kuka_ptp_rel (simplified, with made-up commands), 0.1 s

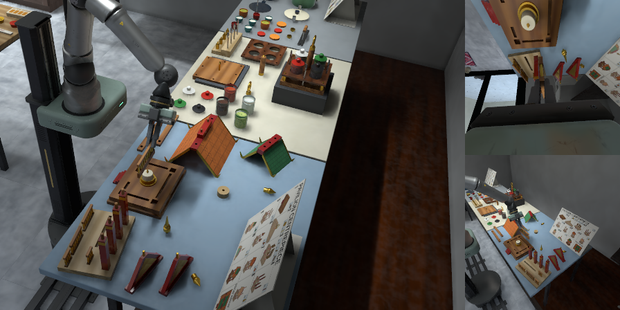R joints 46 16 33 116 -59 54 -71, 460 -263 1113, 4 -62 -79, 100 7 0, 7. Torso joints 577. Base. Camera 990 -1351 2149, -17 73 -66, 95 31 10

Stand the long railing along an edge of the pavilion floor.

PTP_REL {A1 -2.36, A2 2.33, A3 -0.32, A4 0.30, A5 -1.59, A6 0.77, A7 3.99}
GRIP(0.0)
